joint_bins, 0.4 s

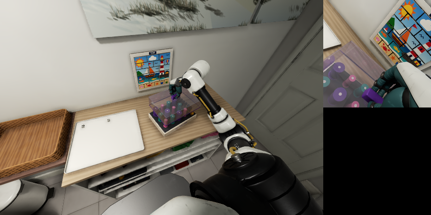R joints 21 44 119 48 -93 12, 477 -356 206, 0 0 -100, 98 18 0, 13, tips 15 32 124, 21 61 125, 4 59 125, -12 57 122, -28 56 110. Torso joints 397. Base. Head -29 46. Camera 68 -43 640, 60 -33 -73, -48 -88 0

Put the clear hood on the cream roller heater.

117 120 124 118 139 120 0 128 128 128 128 128 128 128 128 128 128 128 128 128 128 128 128 128 128 128 128 128
